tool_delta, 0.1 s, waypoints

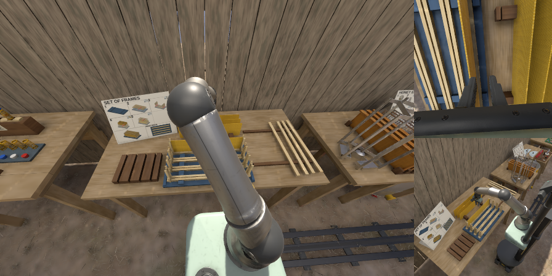R 5 577 553, 0 100 1, -7 -1 100, 22. Base. Camera 761, 0 77 64, 100 0 0

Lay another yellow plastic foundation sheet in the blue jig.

R494528496501500500500 B500500500
